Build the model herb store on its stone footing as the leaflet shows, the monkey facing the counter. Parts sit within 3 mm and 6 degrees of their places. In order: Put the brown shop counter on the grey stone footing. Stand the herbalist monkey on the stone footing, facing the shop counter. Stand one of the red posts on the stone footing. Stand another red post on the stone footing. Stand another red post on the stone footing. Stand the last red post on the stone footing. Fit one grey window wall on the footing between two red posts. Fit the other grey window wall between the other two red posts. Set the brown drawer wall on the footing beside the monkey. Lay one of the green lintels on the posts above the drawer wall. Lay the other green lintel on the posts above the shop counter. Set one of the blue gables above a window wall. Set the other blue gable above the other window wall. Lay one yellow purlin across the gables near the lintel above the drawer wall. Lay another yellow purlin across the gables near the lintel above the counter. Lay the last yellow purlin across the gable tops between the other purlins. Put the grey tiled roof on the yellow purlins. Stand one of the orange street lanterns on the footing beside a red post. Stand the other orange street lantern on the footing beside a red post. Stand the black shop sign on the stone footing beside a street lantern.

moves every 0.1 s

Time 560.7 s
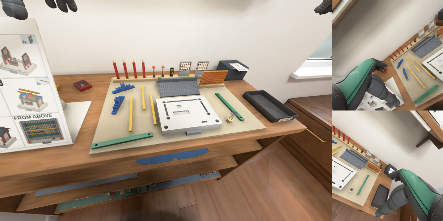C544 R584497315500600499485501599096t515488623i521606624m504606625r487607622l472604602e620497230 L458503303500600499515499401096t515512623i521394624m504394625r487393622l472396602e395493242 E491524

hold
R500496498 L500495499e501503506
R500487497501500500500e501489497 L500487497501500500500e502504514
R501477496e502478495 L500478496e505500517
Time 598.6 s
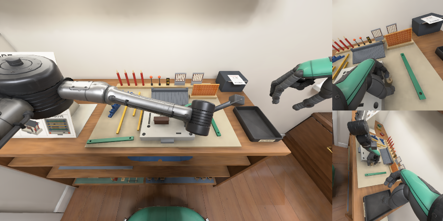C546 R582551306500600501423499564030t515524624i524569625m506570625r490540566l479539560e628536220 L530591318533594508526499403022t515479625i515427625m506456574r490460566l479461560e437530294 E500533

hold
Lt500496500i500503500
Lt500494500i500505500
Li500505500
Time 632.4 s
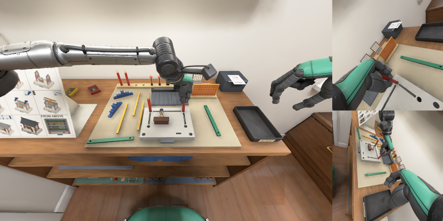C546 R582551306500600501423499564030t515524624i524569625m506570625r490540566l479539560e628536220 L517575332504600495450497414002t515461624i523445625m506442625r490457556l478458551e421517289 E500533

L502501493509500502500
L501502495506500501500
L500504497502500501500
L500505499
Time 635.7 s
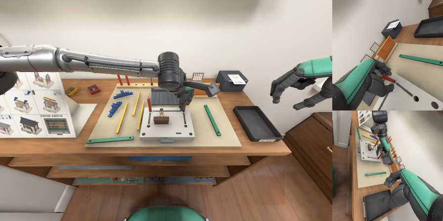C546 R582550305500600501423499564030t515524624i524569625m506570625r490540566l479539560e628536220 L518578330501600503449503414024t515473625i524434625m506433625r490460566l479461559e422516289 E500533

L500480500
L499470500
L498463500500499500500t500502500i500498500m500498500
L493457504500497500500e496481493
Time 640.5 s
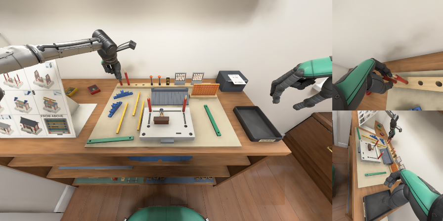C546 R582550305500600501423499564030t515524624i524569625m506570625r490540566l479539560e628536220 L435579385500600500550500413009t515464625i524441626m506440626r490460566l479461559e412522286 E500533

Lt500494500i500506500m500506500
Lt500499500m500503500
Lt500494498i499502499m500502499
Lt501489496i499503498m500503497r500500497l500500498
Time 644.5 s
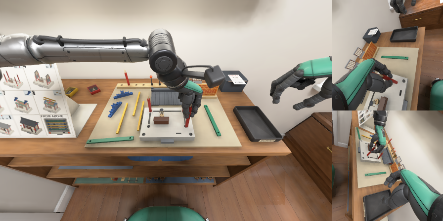C546 R582550305500600501423499564030t515524624i524569625m506570625r490540566l479539560e628536220 L518570311499598481429486431003t515461624i524444625m506443625r490458556l478458551e417515287 E500533

hold
hold
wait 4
L500500501
L500501503500500499500
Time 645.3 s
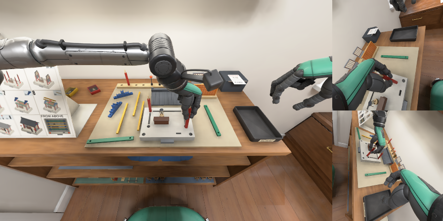C546 R582551305500600501423499564030t515524624i524569625m506570625r490540566l479539560e628536220 L518571311499598481429486431003t515461624i524444625m506443625r490458556l478458551e417516287 E500533

L499502504499501498500
L499503505499501498500
L499503505500500498500
L499504504500500499500
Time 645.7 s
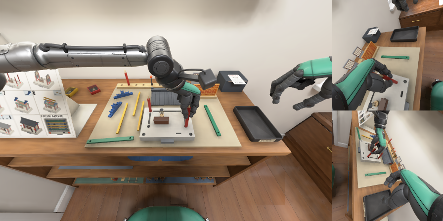C546 R582551305500600501423499564030t515524624i524569625m506570625r490540566l479539560e628536220 L518573313502598480428487432003t515461624i524444625m506443625r490458556l478458551e416518287 E500533

L499504501t499491497r500499500
L500503500
L500501501
L500500502
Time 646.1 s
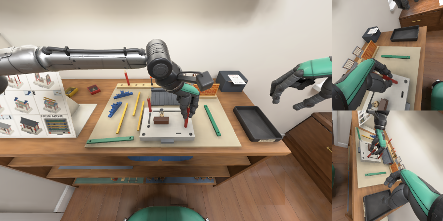C546 R582551305500600501423499564030t515524624i524569625m506570625r490540566l479539560e628536220 L518574314502598480428488432003t514461624i524444625m506443625r490457556l478458551e416519287 E500533

L500500502
L500500502
L500500502
L500500499503500499500
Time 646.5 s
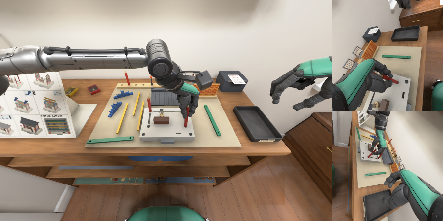C546 R582551305500600501423499564030t515524624i524569625m506570625r490540566l479539560e628536220 L518574314502598480428487432003t514461624i524444625m506443625r490457556l478458551e416519287 E500533

L500500495507500499500
L500500492510500500500
L500500492510500500500e498491497
L500500493510500500500
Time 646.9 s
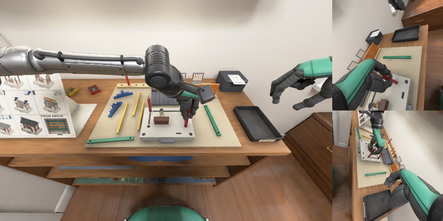C546 R582550305500600501423499564030t515524624i524569625m506570625r490540566l479539560e628536220 L518574312503600492428496431003t514461624i524444625m506442625r490457556l478458551e415517286 E500533

L500501494508500500500
L500503496
L499504499
L500504500
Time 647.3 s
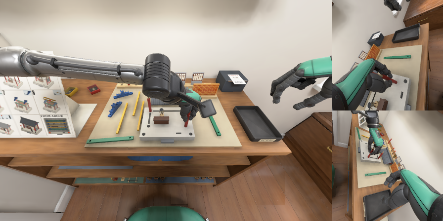C546 R582550305500600501423499564030t515524624i524569625m506570625r490540566l479539560e628536220 L518575311503600499428501431003t514461624i524444625m506442625r490457556l478458551e414516286 E500533

L500504500
L500504499
L500504499t501492497m500506497
L500504500
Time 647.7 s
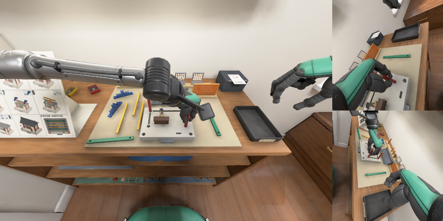C546 R582550305500600501423499564030t515524624i524569625m506570625r490540566l479539560e628536220 L518577311503600499428501431003t514461624i524444625m506443625r490457556l478458551e414517286 E500533

L500503500
hold
hold
hold
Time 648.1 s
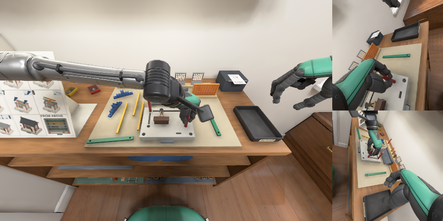C546 R582550305500600501423499564030t515524624i524569625m506570625r490540566l479539560e628536220 L518578311503600499428501431003t514461624i524444625m506443625r490457556l478458551e414517286 E500533

Lt501495499i500502499m500503499
Lt500499500i500501500m500501500
Lt500501500i500499500m500499500
Lt500502500i500498500m500498500
Lt500502500i500497500m500497500
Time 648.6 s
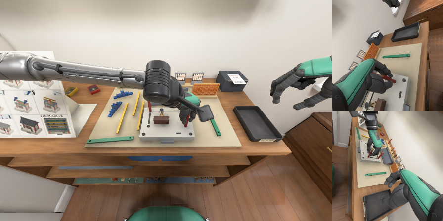C546 R582550305500600501423499564030t515524624i524569625m506570625r490540566l479539560e628536220 L518578311503600499428501431007t514464624i524442625m506441625r490457556l478458551e414517286 E500533

Lt500503500i500497500m500497500
Lt500508500i500492500m500492500r500502503l500501503
Lm500494500r500501503
Lt501506500r500502506l501502506
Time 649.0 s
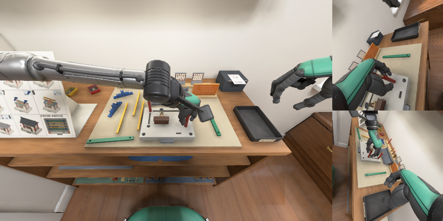C546 R582550305500600501423499564030t515524624i524569625m506570625r490540566l479539560e628536220 L518578311503600499428501431021t514471625i524435625m506434625r490458559l478460553e414517286 E500533

Lm501499500r500501504l500501504
Ll500500502
Lr500500502l500500502
Lr500500502
